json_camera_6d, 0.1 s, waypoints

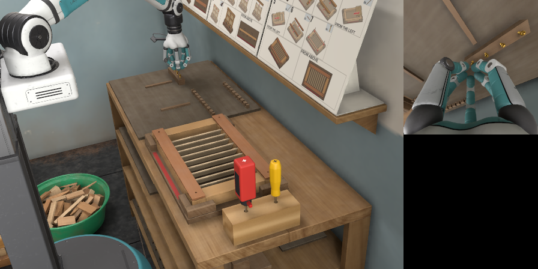R -98 -288 2080, 8 87 49, 94 -23 26, 17, tips 0 -19 146, 15 -5 145, 9 12 145, -9 12 144, -14 -5 144. Base. Camera 882, -8 -86 -50
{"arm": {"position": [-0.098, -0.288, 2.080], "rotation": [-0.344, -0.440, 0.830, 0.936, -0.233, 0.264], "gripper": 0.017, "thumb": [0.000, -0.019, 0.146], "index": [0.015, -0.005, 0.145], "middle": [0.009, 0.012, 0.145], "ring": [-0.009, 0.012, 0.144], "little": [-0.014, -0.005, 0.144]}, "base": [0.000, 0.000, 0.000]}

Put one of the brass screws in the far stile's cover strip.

{"arm": {"position": [-0.096, -0.280, 2.088], "rotation": [-0.345, -0.447, 0.826, 0.936, -0.226, 0.269], "gripper": 0.022, "thumb": [0.000, -0.019, 0.147], "index": [0.018, -0.006, 0.147], "middle": [0.011, 0.015, 0.147], "ring": [-0.011, 0.016, 0.147], "little": [-0.018, -0.006, 0.147]}, "base": [0.000, 0.001, 0.000]}
